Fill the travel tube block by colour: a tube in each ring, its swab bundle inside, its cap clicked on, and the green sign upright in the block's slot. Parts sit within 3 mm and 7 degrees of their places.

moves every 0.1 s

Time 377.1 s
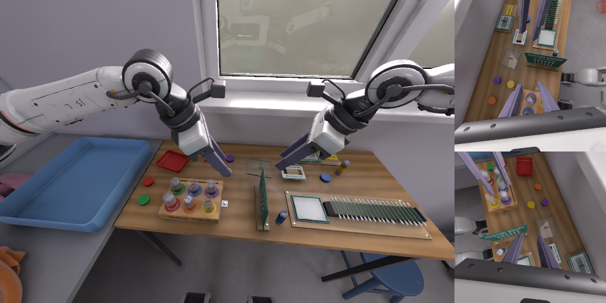C544 R540584326463590520548500588038e623511264 L499582318540591511527500404042e403537294

R553507515500502500500e517515480 L546495477500508500500
R553507515500502500500e515515481 L546498477500508499500
R553507515500503499500e514520484 L546502477500508499500
R553508515500503499500 L545506477500508499500
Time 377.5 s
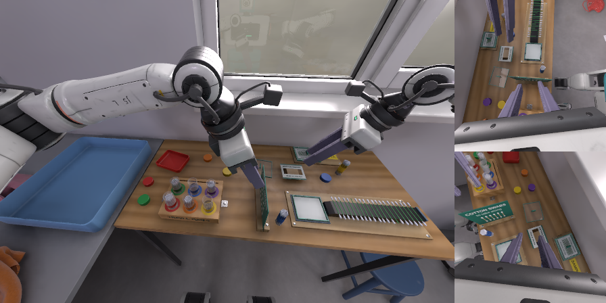C544 R567587334463590522552501585042e631519256 L523580307541591506513500401042e421535301

R553510515 L543514479500507500500
R552510515501502499500 L540521481500507500500
R552511515500503499500 L532530484500506499500
R552512515500503500500 L521536489500504499500
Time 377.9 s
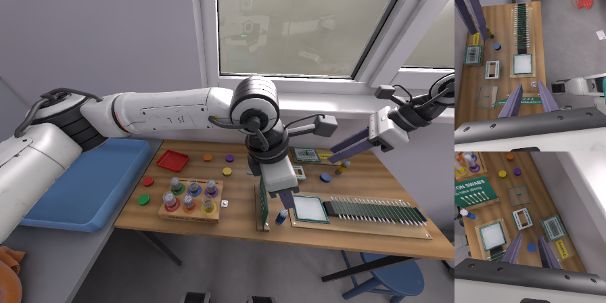C544 R587591340464590523554500584042e633525253 L538587300541591502504500400042e438538304

R550513515500503500500 L511531495
R546513513 L504521498
R531513509501501499500e497501508 L500511499
R516512505e498500504 L499504500e497499500
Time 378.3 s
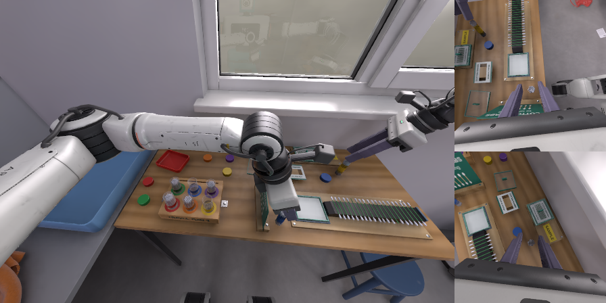C544 R608597346464590524557501582042e632527256 L543599298542591501501500400042e440544304

R508506503
R503503501500501499500
R500501500
L500500500
